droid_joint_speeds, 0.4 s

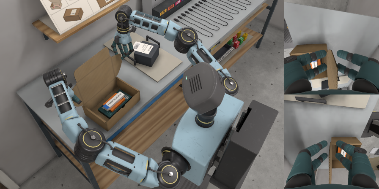R joints 114 22 -102 44 -64 99 27, 602 -195 193, 1 18 -98, -100 6 0, 20, tips 19 -18 131, 19 19 131, -19 18 131, -19 -19 131. L joints 115 24 -106 54 -64 85 26, 627 168 170, 16 -18 -97, 99 -3 17, 20, tips 19 18 109, 19 -18 109, -19 -18 109, -19 18 109. Torso joints 542. Base. Camera -98 549 1122, 39 -49 -78, -81 -58 -3

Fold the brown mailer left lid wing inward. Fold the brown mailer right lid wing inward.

[-0.02, -0.10, 0.01, -0.02, 0.00, -0.03, 0.10, 0.94, 0.000, 0.018, 0.000, 0.000, -0.013, 0.000, 0.000, -0.016, 0.000, 0.000, 0.013, 0.000, -0.01, -0.08, 0.01, 0.02, -0.01, -0.04, 0.12, 0.95, 0.000, -0.018, 0.000, 0.000, 0.016, 0.000, 0.000, 0.016, 0.000, 0.000, -0.016, 0.000, 0.000, 0.000, 0.000, 0.000]
